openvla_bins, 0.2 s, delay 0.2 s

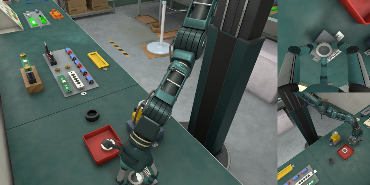R -9 261 662, -1 79 62, 76 -40 51, 47, tips 0 -31 153, 28 16 152, -28 16 152. Base. Camera 636, 1 -79 -62

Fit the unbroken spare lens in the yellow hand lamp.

128 126 127 128 128 128 49 128 132 126 123 125 126 133 125 126 128 128 128
